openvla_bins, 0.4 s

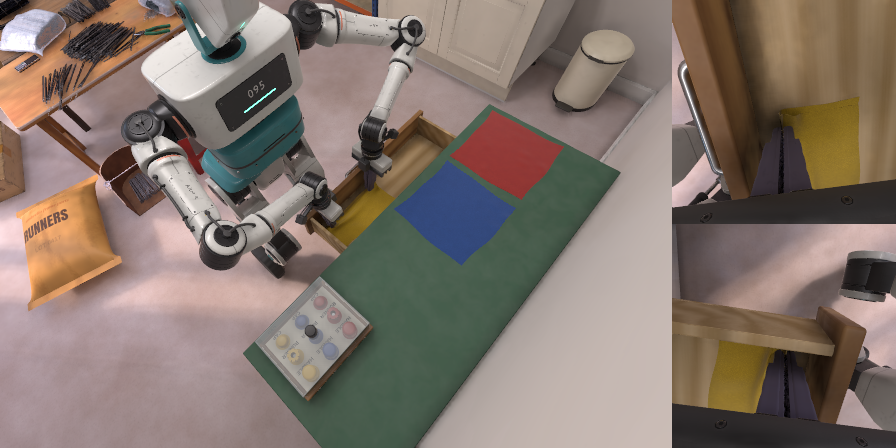R -16 -4 1145, 17 38 91, -72 -59 38, 2. L 116 -132 1195, 4 52 85, 71 59 -39, 2. Base. Camera 1702, -10 -45 -89

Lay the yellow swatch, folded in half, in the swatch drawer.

126 127 133 129 127 128 7 127 127 132 129 127 129 6 128 128 128
